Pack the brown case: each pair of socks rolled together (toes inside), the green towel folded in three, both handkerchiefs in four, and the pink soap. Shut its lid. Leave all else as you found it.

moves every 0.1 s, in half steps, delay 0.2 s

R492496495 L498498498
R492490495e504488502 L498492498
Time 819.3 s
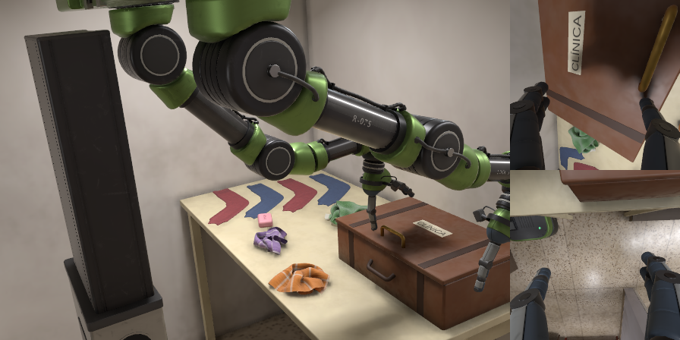C518 R621652495500600500588500547126t500425646i512574647m488574647e566566463 L586652595542588522422548459126t500575645i512426647m488426647e499590549

R492476495e504474502 L498478498e506474502
R494458496e502462500 L496460500e506458502
R492440495e500450500 L496444500e504448502
R492432495e502438502 L496434498e506440502
R490432495e504432502 L496434498e506436502
R492442497e504432502 L498444498e508434503
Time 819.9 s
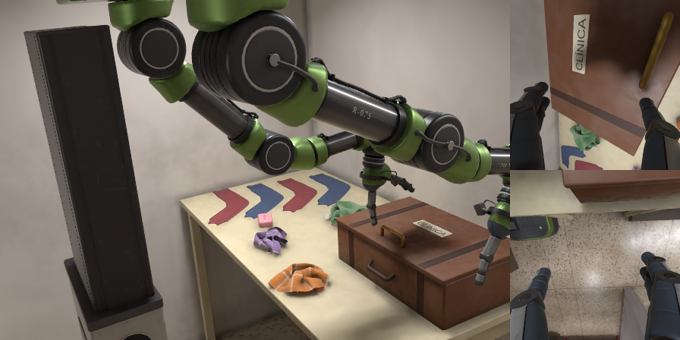C518 R622646495500600500588500547126t500425646i512574647m488574647e566560462 L586646595542588522422548459126t500575645i512426647m488426647e499584549

R492458497e506440504 L498462500e508448505
Re506460504
hold
hold
R494496496
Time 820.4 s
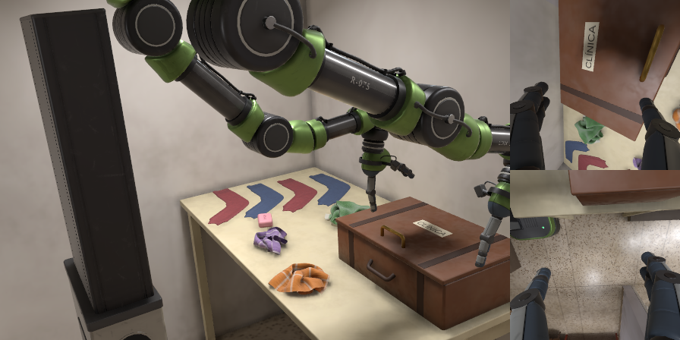C518 R621637495500600500588500547126t500425646i512574647m488574647e566551463 L586637595542588522422548459126t500575645i512426647m488426647e499575549

hold
hold
L488486501500514496500
L478472504500530494500
L469462507503540490500
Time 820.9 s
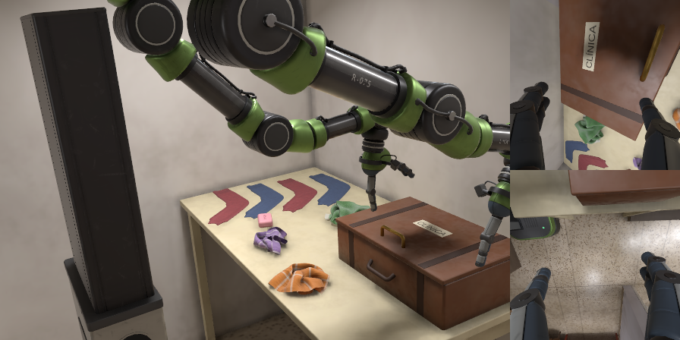C518 R621638495500600500588500547126t500425646i512574647m488574647e566550463 L586637595542588522422548459126t500575645i512426647m488426647e499575549

L465458509503544490500
L463460511503546490500
L467458511503546490500
L467460509503546490500
L467458509503546492500
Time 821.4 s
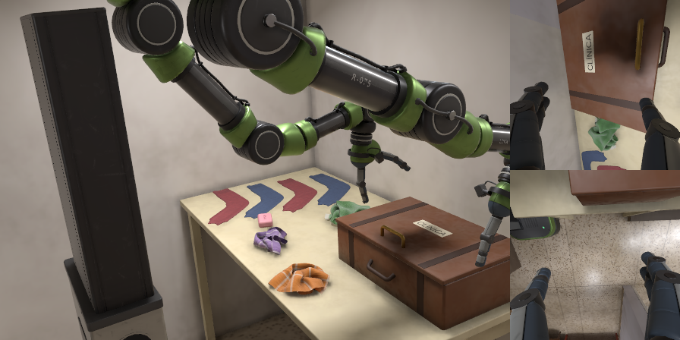C518 R621637495500600500588500547126t500425646i512574647m488574647e566550463 L581630596551585512417553480126t500575645i512426647m488426647e492580549

L467462509508544497500
L469464509516542503500
L469468507521540508500
L469470507523540512500
L469470507523540512500
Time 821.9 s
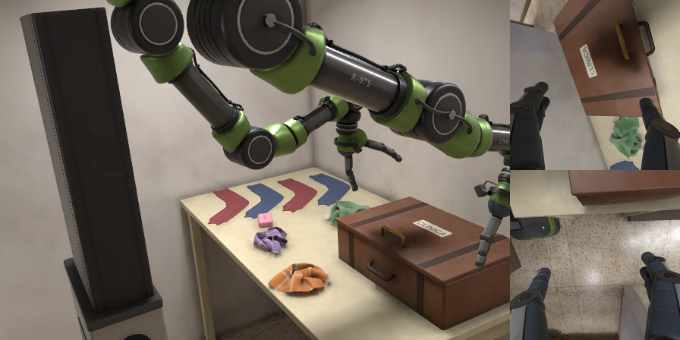C518 R621637495500600500588500547126t500425646i512574647m488574647e567550463 L574622598556583497418556512126t500575645i512426647m488426647e487583549

L469470507523540512500
L469470507525538512500
L469470507525538512500
L469470507525538512500
L469470507523540512500
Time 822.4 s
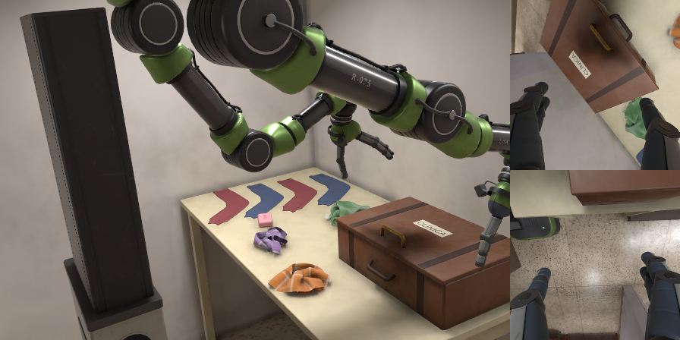C518 R621637495500600500588500547126t500425646i512574647m488574647e567550463 L568617600548588497421544543126t500575645i512426647m488426647e486585548

L469470507523540510500
L469470507523540510500
L469470507525538510500
L469470507525538512500
L469470507525538512500
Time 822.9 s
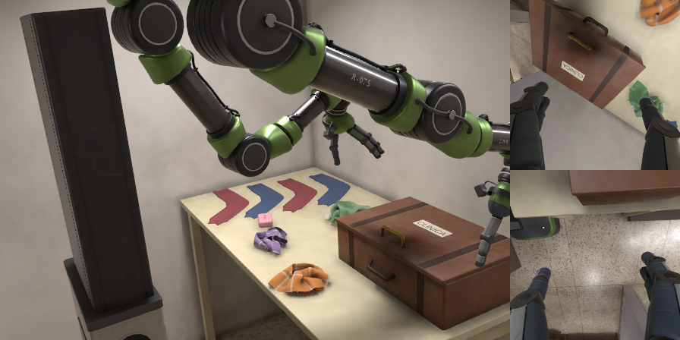C518 R621637495500600500588500547126t500425646i512574647m488574647e567550463 L562611602540592500435529570126t500575645i512426647m488426647e483587545

L469470507525540512500
L469470507523540512500
L467470507523540510500
L469470507523538510500
L467470507525538510500
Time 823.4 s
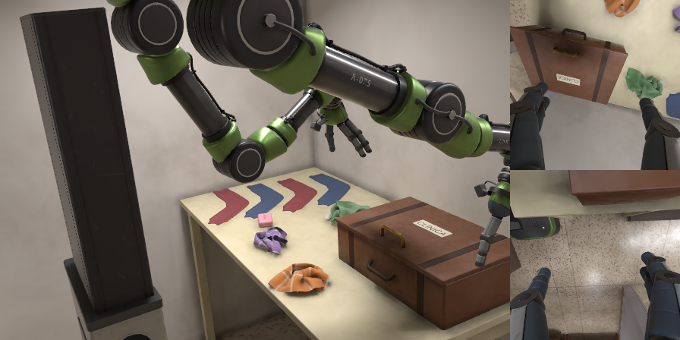C518 R621637495500600500588500547126t500425646i512574647m488574647e567550463 L556605604533594505455511589126t500575645i512426647m488426647e480589543

L469470505525538512500
L469472505523538510500
L478480504517528507500
hold
hold
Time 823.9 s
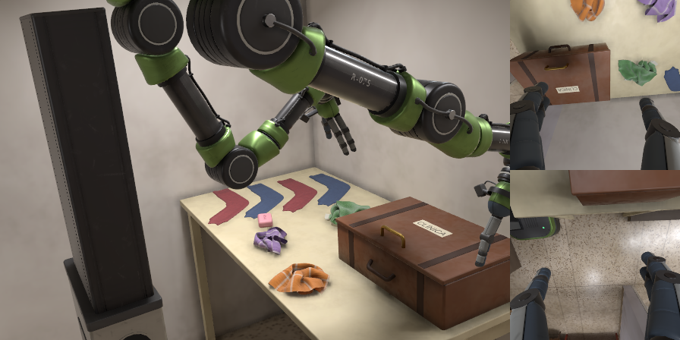C518 R621637495500600500588500547126t500425646i512574647m488574647e567550463 L550599606528595513481492598126t500575645i512426647m488426647e475592540

hold
hold
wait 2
L496498496
L496496496
hold
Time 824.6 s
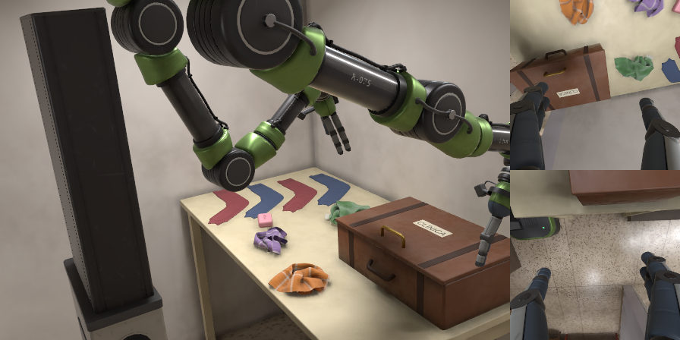C518 R621637495500600500588500547126t500425646i512574647m488574647e567550463 L549599606528595514485489598126t500575645i512426647m488426647e474592540

hold
L498498498
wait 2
R505508484497510490500t500508500i500492500m500492500 L495502494
R518518471494522481500t500512500i500488500m500488500 L491506489498500502500
R526528458490530475500t500511500i500489500m500489500 L487510487
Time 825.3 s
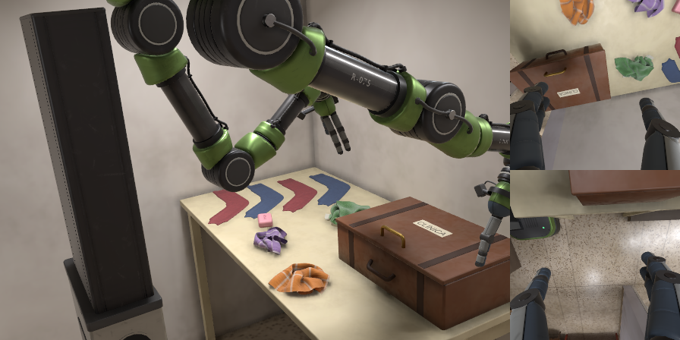C518 R621637495500600500589500547126t500425646i512573647m488573647e567550463 L549598606528595514485489598126t500575645i512426647m488426647e474592540

R528528454490534473500t500510499i500490499m500490499 L485510485
R526526452490534473500t500511500i500489500m500489500 L485510485500500502500
R526526452490536473500t500511500i500489500m500489500 L485510485500500502500
R522522452490536473500t500512500i500488500m500488500 L485510487498500502500
R520522451490536473500t500511500i500489500m500489500 L487510487498500502500
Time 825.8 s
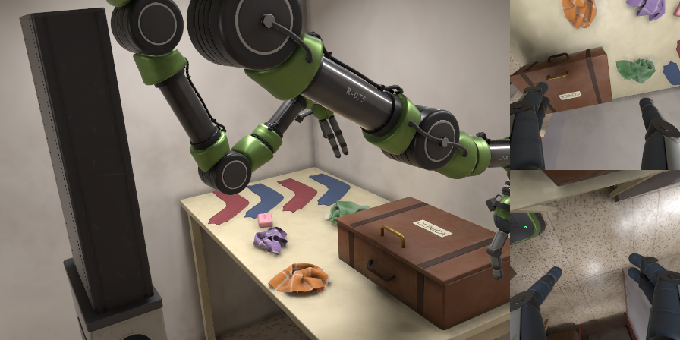C518 R628644486517598491596485525090t500446646i512553647m488553647e562561457 L547601603526596514485490598126t500575645i512426647m488426647e472594538

R516518451490536473500t500511500i500489500m500489500 L487510487
R514516451492536473500t500511500i500488500m500488500 L487510487500500502500
R510514449494538473500t500512500i500488500m500488500 L485510487500500502500
R508512449494538473500t500511500i500489500m500489500 L485510487498500504500
R504510448494538475500t500507499i500494499m500494499 L485510485
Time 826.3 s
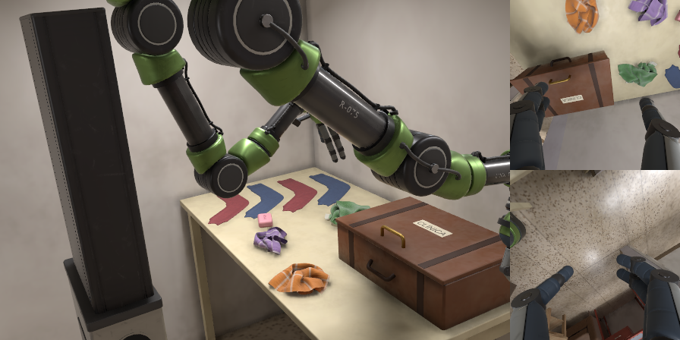C518 R633648476531593478595468502055t500463646i512535647m488535647e556570451 L544603601525596513485491598126t500575645i512426647m488426647e469595536

R502510450496538476500t500503500i500497500m500497500 L485510485
R498508450496540476500t500507498i500495499m500495499 L485510487500500502500
R494506447498540476500t500515496i500489498m500489498 L485510487500500502500
R490504447498540478500t500500501i500499500m500499500 L485508487
R488502447498540478500t500495502i500503501m500503501 L485508487498500502500
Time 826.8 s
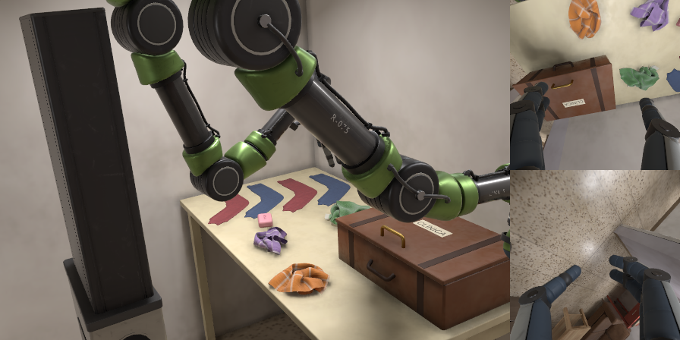C518 R634650466539586466585453477032t500476644i512525646m488525646e549578446 L542606598523597512485492599126t500575645i512426647m488426647e467596534

R486502449498540478500 L485510487
R482500450500540478500 L485510487498500502500
R480500450500540478500 L485510487
R476498450502540478500 L485508487500500502500
R474496452502540478500 L485508487500500502500
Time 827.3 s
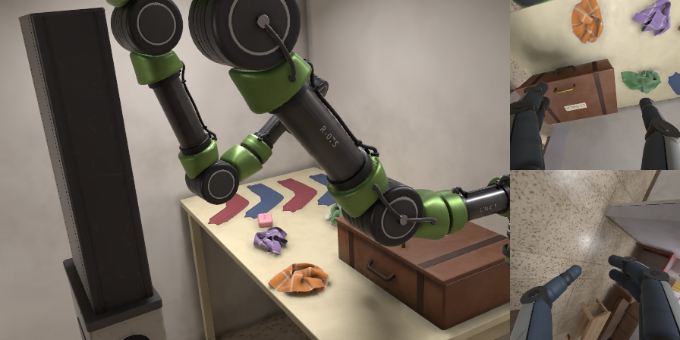C518 R632650455540579454567441456039t500471646i512528647m488528647e541585440 L539608595522597511486492599126t500575645i512426647m488426647e464597532

R472494452504540478500 L485508487500500504500
R470494453504542478500 L485508487
R468494453506542480500 L485508487498500502500
R463494457506542480500 L485508487498500502500
R461492457506540480500 L483508487
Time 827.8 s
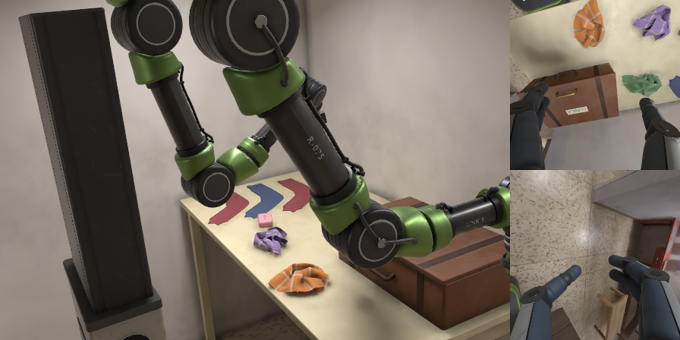C518 R626649445537575445542434438039t500471646i512528647m488528647e532591435 L536610593520597510486492599126t500575645i512426647m488426647e462597530

R459490458508540481500 L483508487
R459490460508540481500 L483508487500500502500
R457488462510542481500 L485508487
R455488464510542481500 L485508487498500504500
R455488464512540481500 L485508487
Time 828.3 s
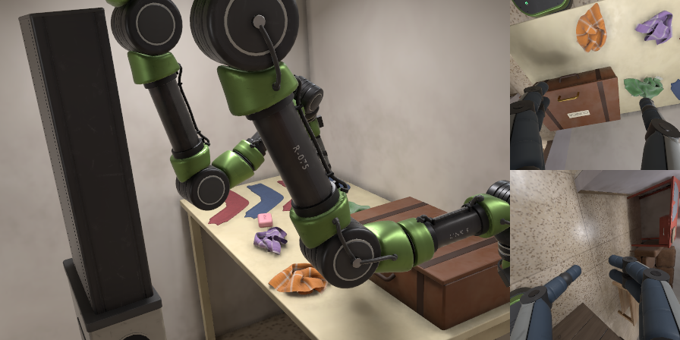C518 R619648437530574439513434426039t500471646i512528647m488528647e522596430 L533611590519598510486493599126t500575645i512426647m488426647e459598529

R455486466512540481500 L485508487
R452486468512540481500 L485508487
R452484470512540481500 L483506487500500502500
R450484472514540481500 L483506489
R450482474516538481500 L483508489
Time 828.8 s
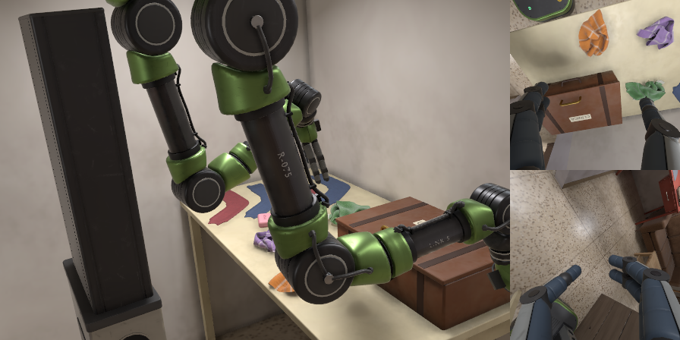C518 R609645430522576438483441421039t500471646i512528647m488528647e511598426 L531613588518598509486494599126t500575645i512426647m488426647e456599527

R450480476515538483500 L483508489498500502500
R450478478517538483500 L485508487498500502500
R450478480518538481500 L483506487
R449478482518538481500 L483506487500500502500
R449476482518538481500 L483506489500500504500
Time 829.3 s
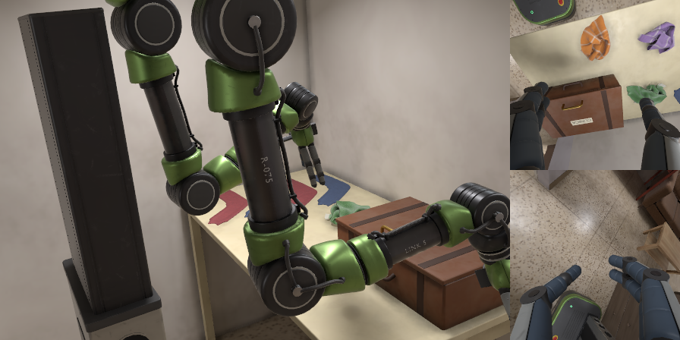C518 R599642425515580443455454423039t500471646i512528647m488528647e500600423 L528615585516598508486495599126t500575645i512426647m488426647e454599525

R451474484519536484500 L483506489
R451472488522536482500 L483506489
R453470490522536482500 L483506487498500502500
R453468490522536482500 L483506487
R454468492521534484500 L485506489498500502500
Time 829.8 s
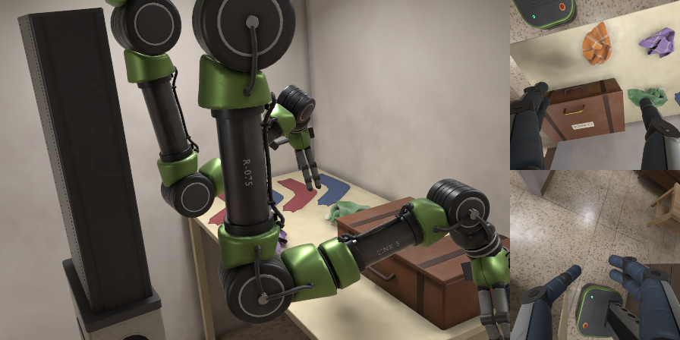C518 R590637422512586451431472433039t500471646i512528647m488528647e488600420 L525616583515599507486495599126t500575645i512426647m488426647e451600524

R466476495515524489500 L489504491
hold
hold
hold
hold
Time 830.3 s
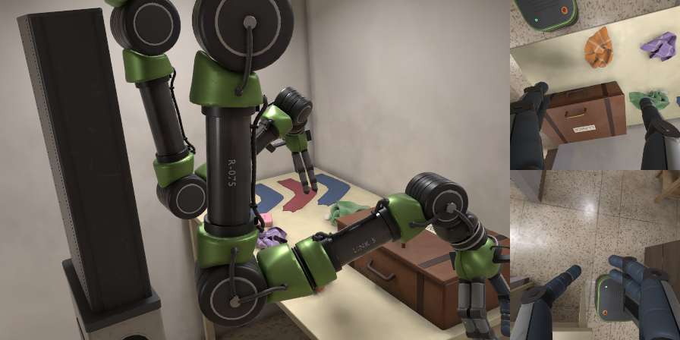C518 R584632422511590458420483442039t500471646i512528647m488528647e481599419 L523617581514599507486495599126t500575645i512426647m488426647e449600523

R498498498 L498498500
hold
hold
R494498498 L496498502
hold
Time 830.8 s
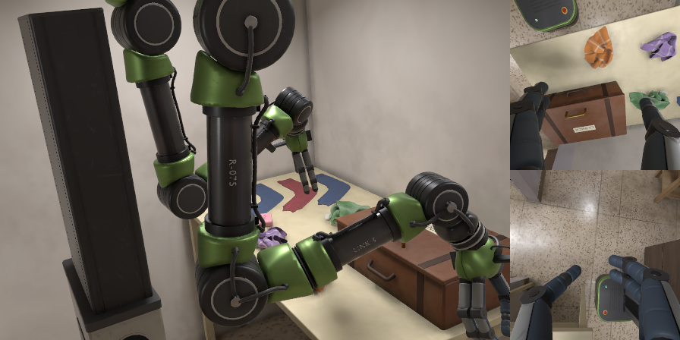C518 R584632422511590458420483443039t500471646i512528647m488528647e481599419 L523617581514599506486495599126t500575645i512426647m488426647e449600523

R496498498
hold
R498498498
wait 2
R484486499509510493500 L492502495
R470474498517520487500 L489504491500500502500
R460462497523528484500 L485504489
